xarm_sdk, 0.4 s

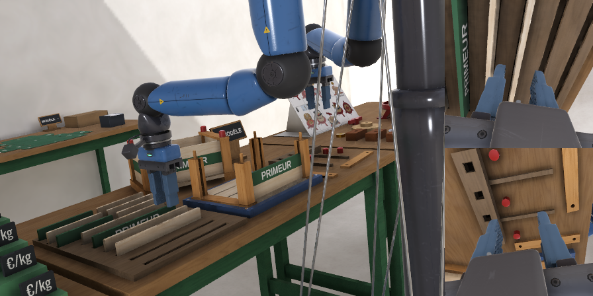R 418 -438 169, 0 0 -100, -100 -2 0, 46. L 369 275 75, 0 0 -100, -100 -1 0, 34. Base. Camera -489 939 383, 69 -70 -19, -72 -68 -13
right.set_servo_cartesian([417.9, -438.4, 168.6, -180.0, 0.1, -88.7])
right.set_gripper_position(416)
left.set_servo_cartesian([368.5, 275.0, 75.0, 179.9, 0.0, -89.4])
left.set_gripper_position(305)
base.move(0.0, 0.0, 0.0)

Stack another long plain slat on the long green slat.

right.set_servo_cartesian([418.1, -438.2, 168.7, -180.0, 0.1, -88.8])
left.set_servo_cartesian([368.2, 300.7, 29.4, 179.8, 0.0, -89.4])
left.set_gripper_position(187)
base.move(0.1, 0.0, 0.0)
